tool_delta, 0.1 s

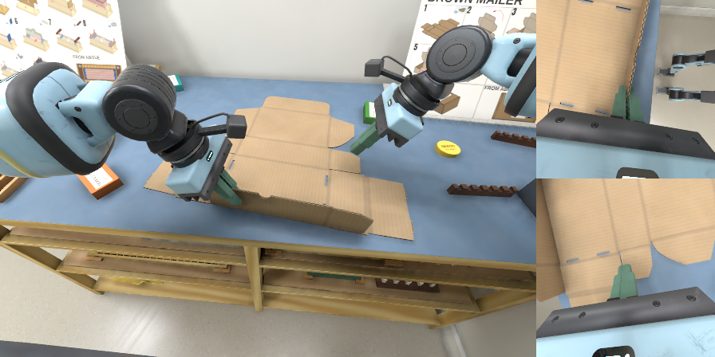R 186 321 366, -42 90 10, 22 -1 98, 0. L -60 337 251, 43 90 0, -22 11 -97, 3. Base. Camera 1268, 0 75 66, 100 0 0

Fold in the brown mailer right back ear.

R464517480499508502500 L505496490493501497498 B500500500
